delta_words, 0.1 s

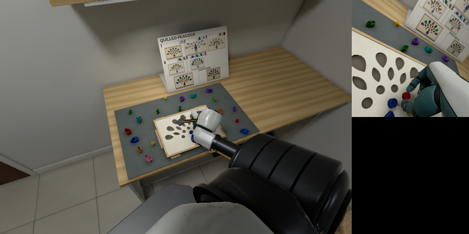R 98 666 450, 0 100 0, -11 0 99, 9, tips 15 29 124, 15 61 125, 7 44 68, -10 41 61, -21 40 56. Base. Head -40 52. Camera 700, 1 80 60, 100 -1 0

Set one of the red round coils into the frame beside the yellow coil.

R down 1 tipaway 0 open 5t500497500i499504501m500500500r500500500l500500500 B500500500
